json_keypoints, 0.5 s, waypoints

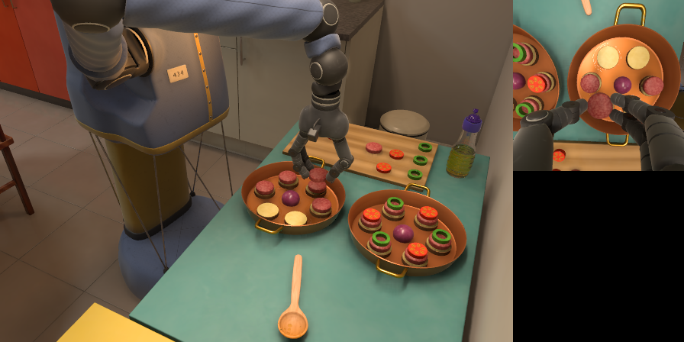R 713 -129 103, 0 1 -100, -98 -18 -1, 37, tips 0 -29 176, 15 29 178, -15 30 178. Base. Camera 1136 -894 729, -51 63 -59, 78 62 0
{"arm": {"points": [712.8, -130.0, 223.4, 741.3, -124.2, 103.6, 685.5, -134.2, 103.2], "thumb": [0.0, -29.5, 176.4], "index": [15.2, 29.3, 177.7], "middle": [-15.2, 30.1, 177.6]}, "base": [0.0, 0.0, 0.000]}

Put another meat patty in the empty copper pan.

{"arm": {"points": [714.4, -216.3, 192.6, 735.7, -212.5, 72.7, 694.2, -220.0, 72.5], "thumb": [0.0, -24.3, 175.1], "index": [15.2, 26.0, 176.7], "middle": [-15.2, 26.3, 176.7]}}
